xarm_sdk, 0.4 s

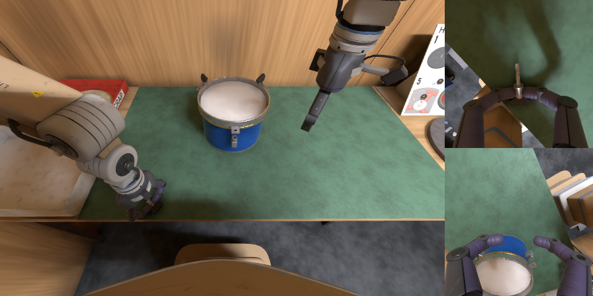R 382 -190 217, 0 -1 -100, -85 53 -1, 46, tips 0 -32 130, 0 31 130. L 264 194 -1, 0 1 -100, 84 -54 0, 7, tips 0 12 129, 0 -11 130. Base. Head 0 53. Camera 103 0 485, 59 0 -80, 0 -100 0
right.set_servo_cartesian([381.6, -189.6, 217.0, -179.6, -0.3, -122.0])
right.set_gripper_position(310)
right.move_thumb(0.0, -31.8, 130.5)
right.move_index(0.0, 30.8, 130.3)
left.set_servo_cartesian([264.5, 194.2, -1.5, -180.0, -0.3, 57.6])
left.set_gripper_position(46)
left.move_thumb(0.0, 12.2, 129.4)
left.move_index(0.0, -11.3, 129.7)
base.move(0.0, 0.0, 0.0)
head.move(0.1, 53.3)

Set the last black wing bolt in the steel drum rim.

right.set_servo_cartesian([381.7, -189.4, 217.1, -179.6, -0.3, -122.0])
right.set_gripper_position(308)
right.move_index(0.0, 30.8, 130.2)
left.set_servo_cartesian([268.3, 194.3, 12.7, -180.0, -0.3, 57.6])
left.set_gripper_position(0)
left.move_thumb(0.0, 9.8, 128.4)
left.move_index(0.0, -7.4, 127.9)
base.move(-0.1, -0.2, 0.0)
head.move(0.3, 53.3)
